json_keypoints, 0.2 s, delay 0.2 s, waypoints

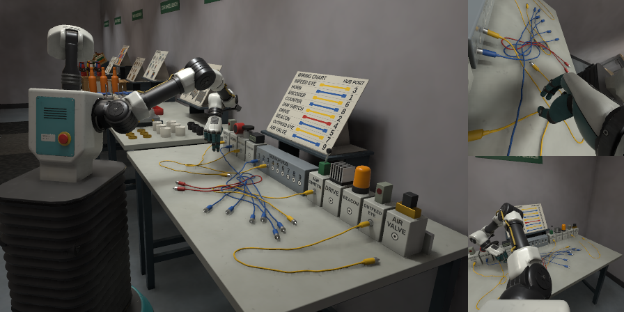R 396 -475 85, 1 0 -100, -100 -7 -1, 22, tips 16 28 124, 23 65 126, 6 65 125, -10 40 66, -21 39 59. Base. Camera -1142 -746 522, 95 12 -29, 13 -99 3
{"arm": {"points": [395.7, -475.1, 204.8, 417.2, -473.1, 84.9, 375.4, -475.9, 84.7], "thumb": [15.8, 28.5, 123.9], "index": [23.3, 65.4, 125.7], "middle": [6.1, 65.5, 124.8], "ring": [-9.9, 40.5, 66.0], "little": [-21.5, 39.4, 59.5]}, "base": [0.0, 0.0, 0.000]}

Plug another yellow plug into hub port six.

{"arm": {"points": [394.9, -474.4, 204.1, 416.5, -472.7, 84.3, 374.5, -475.5, 84.0], "thumb": [15.6, 28.3, 123.9], "middle": [6.1, 65.6, 124.7], "ring": [-9.9, 40.4, 65.8], "little": [-21.2, 39.0, 58.6]}, "base": [-94.2, 4.6, -0.096]}
